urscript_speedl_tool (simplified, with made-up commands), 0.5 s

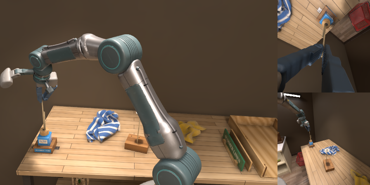R -396 567 1035, -21 92 34, -90 -4 -43, 3. Base. Camera 853, 4 44 90, 100 -8 0

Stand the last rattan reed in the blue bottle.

speedl(in_tool([0.055, -0.009, 0.117, -0.02, 0.00, 0.01]), a=5)
rq_move(255)
set_base([0.000, 0.000, 0.000])
